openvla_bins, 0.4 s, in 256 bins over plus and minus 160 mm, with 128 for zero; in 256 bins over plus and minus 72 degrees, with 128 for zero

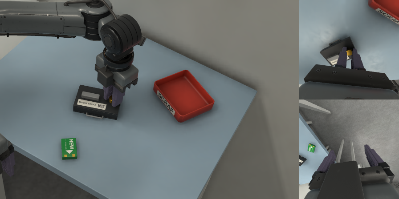R -301 156 908, -13 64 76, -64 53 -56, 94. L -89 -6 1219, -13 64 76, 71 60 -38, 18. Base. Camera 975, 13 -64 -76

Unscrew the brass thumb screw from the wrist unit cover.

128 128 128 128 128 128 255 128 128 128 139 74 64 0 128 128 128
